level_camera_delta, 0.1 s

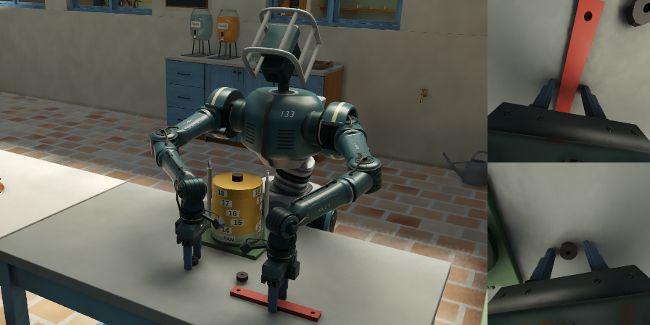R -122 711 1252, 0 100 0, -28 0 -96, 55. L 101 712 1065, 0 100 0, 44 1 90, 50. Base. Camera 727, 1 32 95, 100 -3 0

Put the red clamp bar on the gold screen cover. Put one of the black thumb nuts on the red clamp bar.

R500500500500500500461 L500500500500500500463 B500500500
